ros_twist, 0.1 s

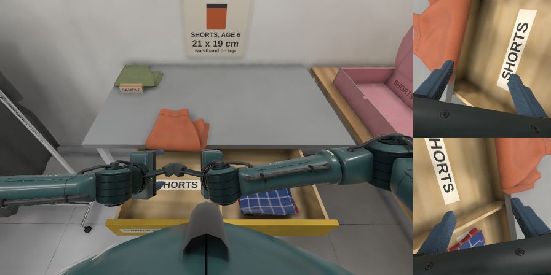R 432 5 825, 66 18 -73, 74 1 67, 80. L 430 136 826, 66 -18 -73, -74 -1 -67, 80. Base. Head 0 48. Camera 108 0 1317, 67 0 -74, 0 -100 0

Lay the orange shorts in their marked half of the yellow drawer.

right_twist: {linear: {x: 0.060, y: 0.033, z: -0.015}, angular: {x: -0.01, y: -0.58, z: 0.05}}
right_gripper: {position: 0.080}
left_twist: {linear: {x: 0.065, y: 0.045, z: -0.018}, angular: {x: 0.00, y: -0.57, z: 0.04}}
left_gripper: {position: 0.080}
cmd_vel: {linear: {x: 0.000, y: 0.000}, angular: {z: 0.00}}
head: {pan: 0.00, tilt: 0.00}
